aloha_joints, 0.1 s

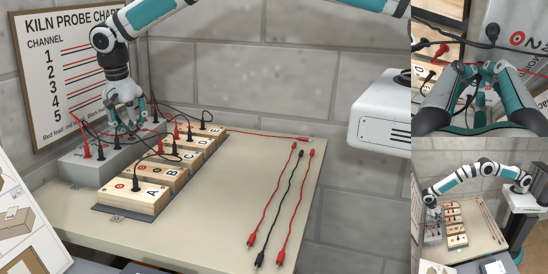R joints -14 65 54 -9 66 45, 741 131 89, -4 -16 -99, 89 -46 4, 6, tips 0 -11 145, 10 -4 142, 8 7 144, -4 10 145, -10 -5 145. Torso joints 767. Base. Camera 34 858 468, 50 -78 -38, -84 -54 0
[-0.241, 1.134, 0.937, -0.161, 1.151, 0.793, 0.04, 0.000, -0.011, 0.145, 0.010, -0.004, 0.142, 0.008, 0.007, 0.144, -0.004, 0.010, 0.145, -0.010, -0.005, 0.145, 0.767, 0.000, 0.000, 0.000]

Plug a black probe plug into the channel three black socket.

[-0.241, 1.148, 0.930, -0.160, 1.144, 0.793, 0.11, 0.000, 0.011, 0.129, -0.013, 0.005, 0.123, -0.013, -0.017, 0.119, 0.012, -0.017, 0.119, 0.020, 0.007, 0.119, 0.767, 0.000, 0.000, 0.000]
